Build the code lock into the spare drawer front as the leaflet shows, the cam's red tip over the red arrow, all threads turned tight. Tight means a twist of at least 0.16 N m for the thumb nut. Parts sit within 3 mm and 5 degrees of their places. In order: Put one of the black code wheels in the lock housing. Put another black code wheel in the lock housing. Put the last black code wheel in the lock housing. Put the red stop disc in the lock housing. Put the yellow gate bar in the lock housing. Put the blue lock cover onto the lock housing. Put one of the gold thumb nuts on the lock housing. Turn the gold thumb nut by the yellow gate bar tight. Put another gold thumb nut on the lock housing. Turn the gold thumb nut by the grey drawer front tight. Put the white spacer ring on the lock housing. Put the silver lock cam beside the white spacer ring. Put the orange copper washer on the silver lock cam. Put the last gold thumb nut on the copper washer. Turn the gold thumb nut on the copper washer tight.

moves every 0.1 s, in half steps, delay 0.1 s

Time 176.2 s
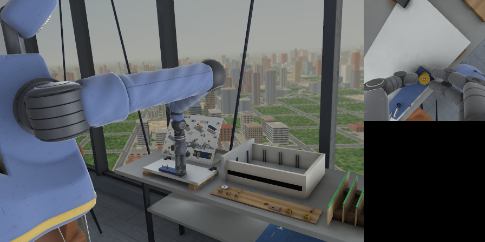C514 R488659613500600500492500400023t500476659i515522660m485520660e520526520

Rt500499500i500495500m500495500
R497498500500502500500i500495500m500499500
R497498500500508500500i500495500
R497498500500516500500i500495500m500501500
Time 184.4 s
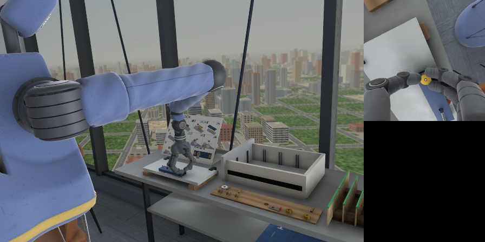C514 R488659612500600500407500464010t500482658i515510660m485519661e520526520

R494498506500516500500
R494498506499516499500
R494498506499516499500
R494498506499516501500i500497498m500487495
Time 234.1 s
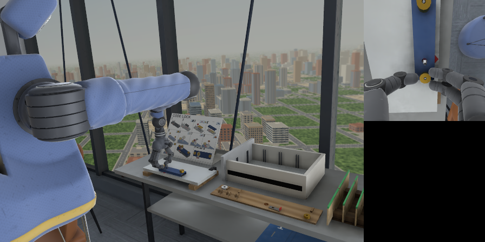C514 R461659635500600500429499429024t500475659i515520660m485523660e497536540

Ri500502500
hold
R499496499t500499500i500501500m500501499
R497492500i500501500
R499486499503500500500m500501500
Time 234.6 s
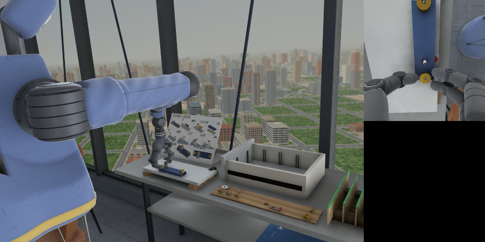C514 R461658636500600499429499429029t500474658i515525660m485525660e497536541

R501468496514504500500
R507450490524510502500
R531452475531524506500
R556466457534536509500
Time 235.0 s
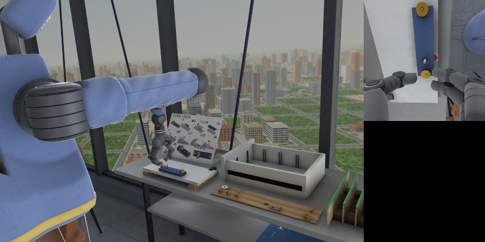C514 R462651635500599512426508434029t500473658i515525660m485525660e505533534

R569478447535544513500
R570486446538550516500
R571494444539556520500
R567498446541556525500
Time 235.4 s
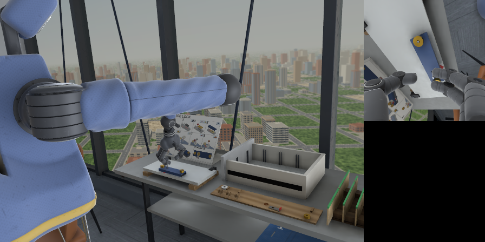C514 R477647624500592539407514467029t500473658i515525660m485525660e531538507

R563500450543552527500e562418392
R563502450541552530500e529316447
R576498446542562537500e531356434
R589500433540568547500e547458390
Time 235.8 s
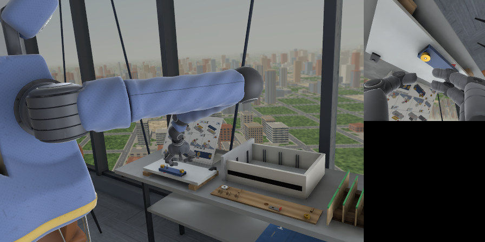C514 R489647616504579562400501505030t500473658i515526660m485525660e543532486

R584494435526562547500e548530380
R577494444512556544500e537542400
R573490454502554542500e527526421
R568488456491556542500e516506445
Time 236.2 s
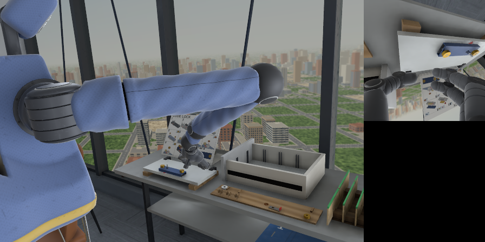C514 R508646602511569571419465547030t500473658i515526660m485525660e552529464

R568494456480558542500e507488473
R576496454470558541500e500470497
R583504450460562539500e493466521
R586518447453562535500e488478539
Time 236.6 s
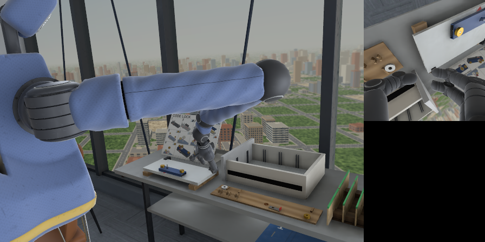C514 R524646591514583553461455581030t500473658i515526660m485525660e554527456

R578530457450556529500e481492569
R558544468447544523500e472506594
R530550485449530519500e460516617
R510544499453518515500
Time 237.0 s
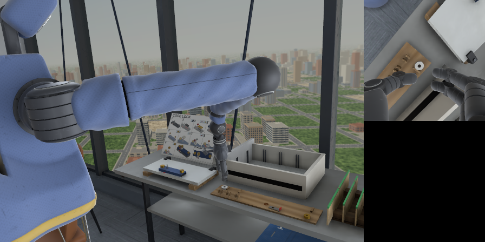C514 R539654581507598517503483599030t500473658i515526660m485525660e551525467

R500528506460508511500
R496514504473502507500
R496504501486500503500
hold
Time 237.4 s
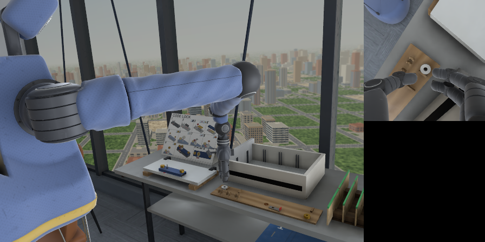C514 R540660581499600493510507599030t500473658i515526660m485525660e543528488

R497496500499498499500
hold
hold
hold
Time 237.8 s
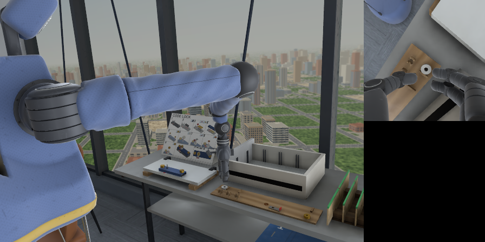C514 R540660581499600491509509599030t500473658i515526660m485525660e541528490

R496506501
R494516500
R493524501
R494528500
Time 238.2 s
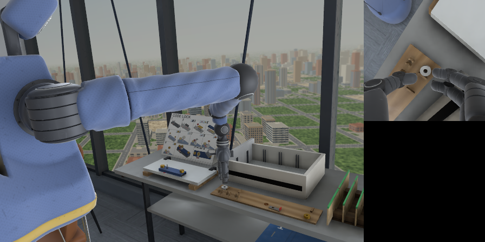C514 R539663581499600491509509599030t500473658i515526660m485525660e541530491

R494528500
R496524499
R497518500
R497512500e496506513
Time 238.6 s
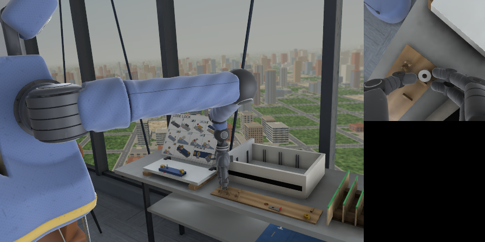C514 R539669581499600491509509599030t500473658i515526660m485525660e541534492

R497504500e497504511
hold
R497498500
hold
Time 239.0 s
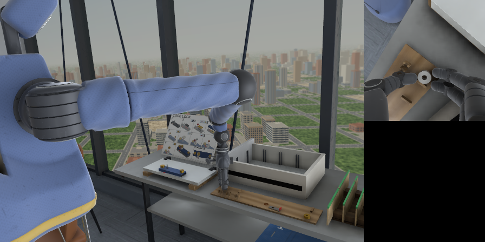C514 R539671581499600491509509599030t500473658i515526660m485525660e540535492

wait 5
R497496500
hold
hold
hold
Rt500505500i500495500m500495500
hold
Ri500495500m500495500
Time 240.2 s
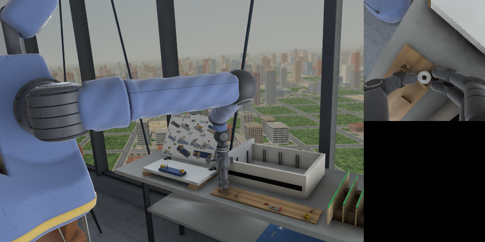C514 R539671581499600491509509599025t500476658i515524660m485523660e540535492

Rt500503500i500495500m500495500
Ri500495500m500495500
Rt500499500i500495500m500495500
Rt500500499i500499499m500499499
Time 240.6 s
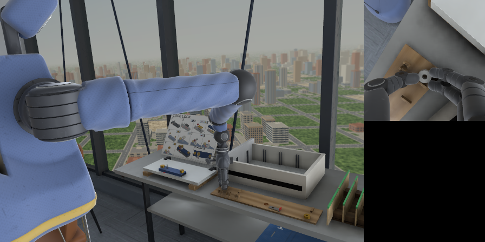C514 R539671581499600491509509599018t500478659i515519660m485519661e540535492

Rt500502498i500499498m500499498
Rt500505497i500499498m500499498
hold
Rt500505498i500496499m500496499
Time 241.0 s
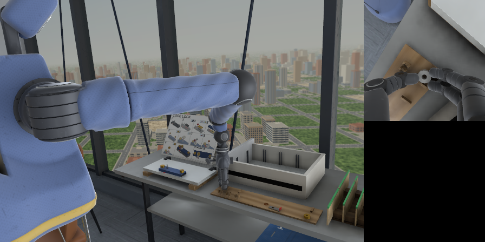C514 R539671581499600491509509599018t500478658i515519660m485518660e540535492

hold
hold
R497494500
R497492500
R497484500
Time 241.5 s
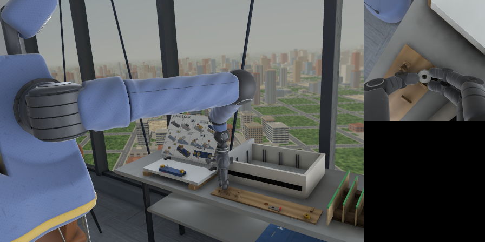C514 R539671581499600491509509599018t500478658i515519660m485518660e540535492

R497470500501496499500
R493430501511480497500
R483398505523462495500e531428434
R460406516533444488500e529432430
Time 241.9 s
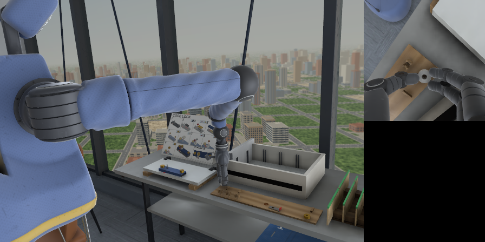C514 R539663582501600495503505600018t500478658i515519660m485518660e542529488

R434436533541430482500e525456434
R423468541546424475500
R426490541547426471500
R430498537546430467500e523528444
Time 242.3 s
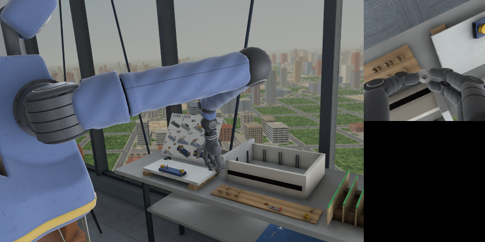C514 R527648589510596526454481587018t500478658i515519660m485518660e548518474

R436498534543436464500e519532454
R437498533540440461500e513534470
R437500533535442458500e509538480
R440500533523442455500e500524506
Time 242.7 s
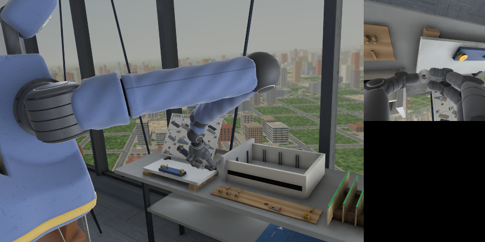C514 R512647599513578562411482542018t500478658i515519660m485518660e551524466

R439498537509442455500e496530518
R437498542492442457500e482504551
R436500543475440457500e461460591
R436498549462438458500e450468607
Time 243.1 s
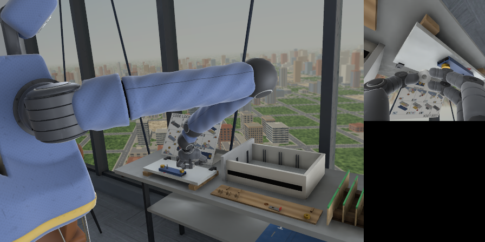C514 R501647606509572568400509504018t500478658i515519660m485518660e549525473

R431500550452436463500e448508607
R433502549449436471500e443538608
R433504549451438475500e431550618
R431504547454442481500e418544622
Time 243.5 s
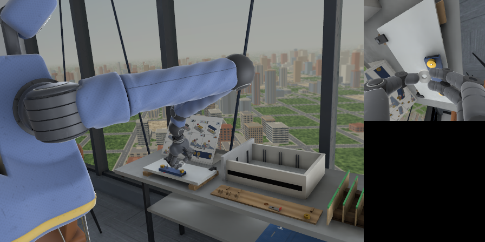C514 R487648617503589545417527452018t500478658i515519660m485518660e538524496

R433502546459450487500
R434502544465456490500
R443500539468464492500
R461504526470476495500
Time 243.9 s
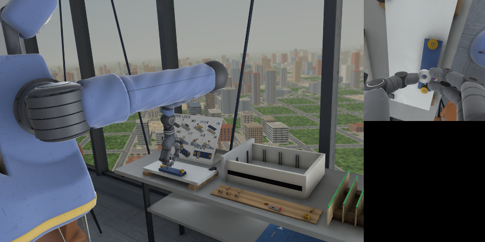C514 R471650627500599514449512415018t500478658i515519660m485518660e513525527

R479502515476488498500
hold
R497498500
hold
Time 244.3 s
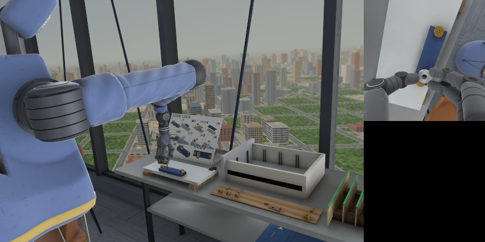C514 R467650630500600500457500410018t500478658i515519660m485518660e504525535

hold
hold
R499498499501500499500
R499498499506500497500
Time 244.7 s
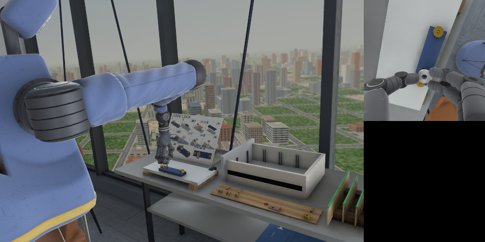C514 R467650630500600500456500410018t500478658i515519660m485518660e503525535

R500500497506500497500
R500504497
R499508499501500499500
R497510500
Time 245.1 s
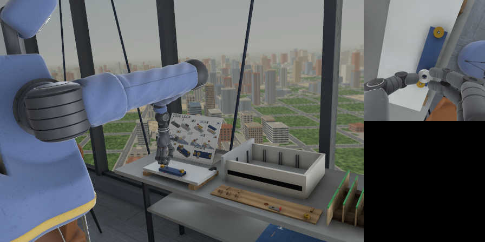C514 R468651629501600503457503410018t500478658i515519660m485518660e505525534

R497510500
R497508500
R496508499
R496508499
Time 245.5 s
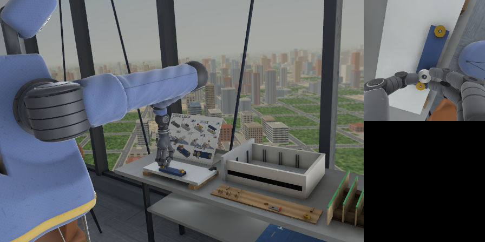C514 R468654630502600503457504410018t500478658i515519660m485518660e505527534

R499510499
R499510499
R497508500
R497508500
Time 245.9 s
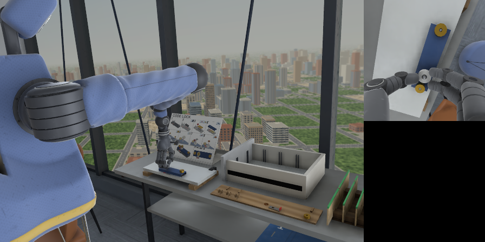C514 R468656629502600503457504410018t500478658i515519660m485518660e505528535

R499508499
R499508499
R497506500
R497502500
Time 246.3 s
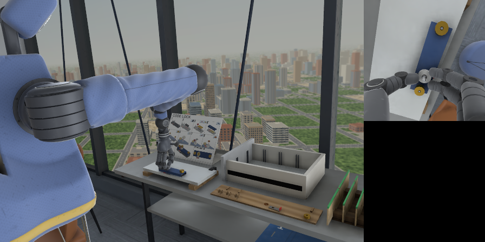C514 R467658629502600503457504410018t500478658i515519660m485518660e504530535

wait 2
Rt500503499i500498499m500498499
R499496499t500501500i500499500m500499500
R499494499t500499500i500501500m500501500
Rt500497500i500503500m500503500
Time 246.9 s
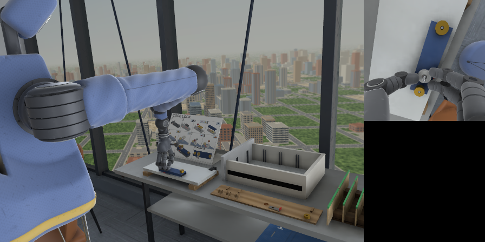C514 R467659629502600503457504410018t500478658i515519660m485518661e504530535

R497494500t500495500i500505500m500505500
Rt500495500i500507500m500507500
Rt500497500i500505500
hold
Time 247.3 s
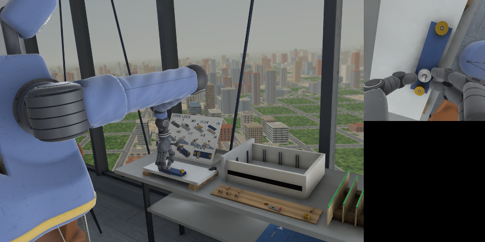C514 R467658629502600503457504410030t500473658i515525660m485525660e504530535

hold
hold
R499492499t500502500i500499499m500499499
R500484497i500498499m500498499
R507462490511500500500i500498500m500498500
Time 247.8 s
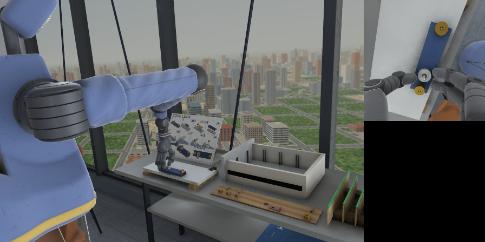C514 R468657629502600503457504410029t500473658i515525660m485525660e505529534

R517442480524502502500m500499500
R537452461531502503500e596462407
R553476446533502502500e599480395
R559486440533504502500e602502381
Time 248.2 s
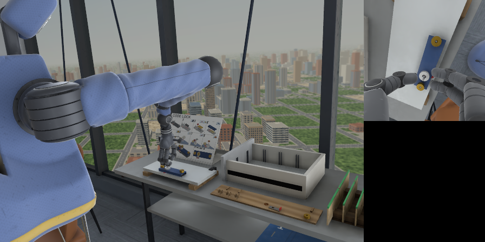C514 R474648624502598521456520413028t500474658i515524660m485524660e518523522

R557488441535504502500e599514370
R557486441535504502500
R557484441535504499500
R560484441537504498500
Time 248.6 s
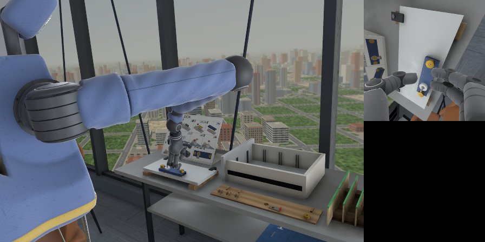C514 R487645612503589545453541422027t500474658i515524660m485524660e538523495

R560484439537504498500e566538350
R566484436535506496500
R572486433533506496500
R577490427528508495500e538548341
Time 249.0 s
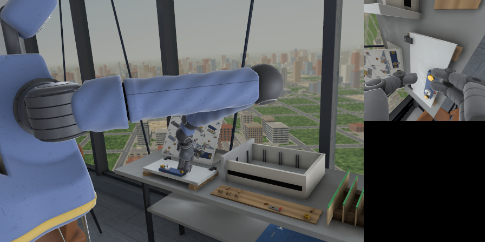C514 R501642598508574567452561438027t500474658i515524660m485524660e552530464

R583492425520508495500e523528357
R584496423509510494500e513514379
R584498423503510494500e509500391
R584500423500510494500
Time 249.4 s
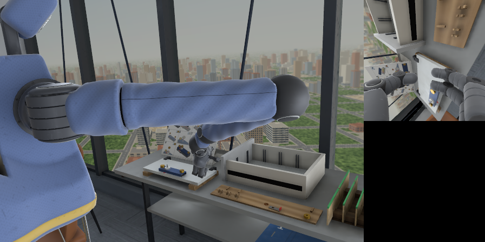C514 R520640581516566574451570448027t500474658i515524660m485524660e557536434

R584498426497510494500
R583500425496512493500e497494414
R584498423496512493500e494492414
R584498423496512493500e490490418
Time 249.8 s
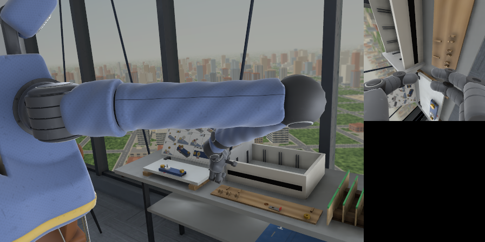C514 R539640564525566571450571451027t500474658i515524660m485524660e557534413

R584500423492512494500e490490426
R584502426485510496500e491480445
R584508426473510501500e493464473
R587512429463510508500e499456501
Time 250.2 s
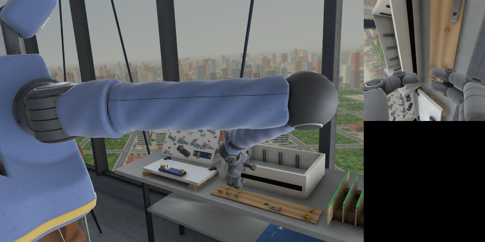C514 R558642546532571563448569449027t500474658i515524660m485524660e555531397

R587514429456510515500e502454525
R586520433452510519500e506454552
R571540444450508523500e510470582
R553550463453504526500e511482609
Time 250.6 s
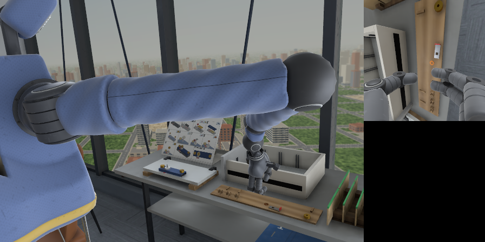C514 R576647530525590536438544435027t500474658i515524660m485524660e555522400

R527556482454504528500
R510548499459502526500
R500534506467502521500
R496518504476502515500
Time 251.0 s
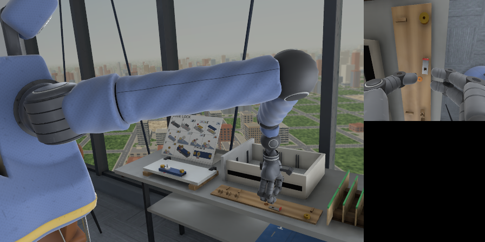C514 R582659526505600508431509428027t500474658i515524660m485524660e557520423

R496504501487500507500
hold
hold
R497498503
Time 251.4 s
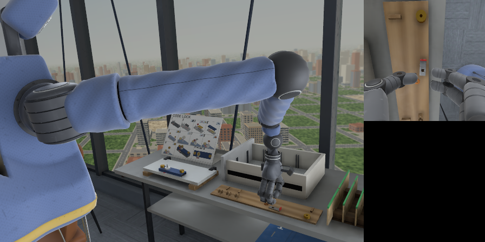C514 R582661526500600500430500428027t500474658i515524660m485524660e557521434

hold
hold
R500506500
R501516501
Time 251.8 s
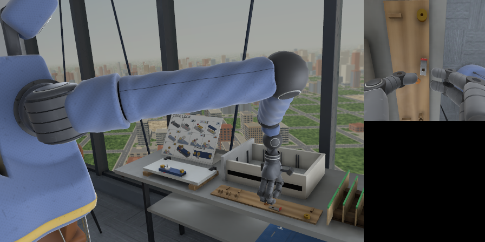C514 R582661526500600500431500428027t500474658i515524660m485524660e557521435

R501524501
R501526501
R500526500
R497524500
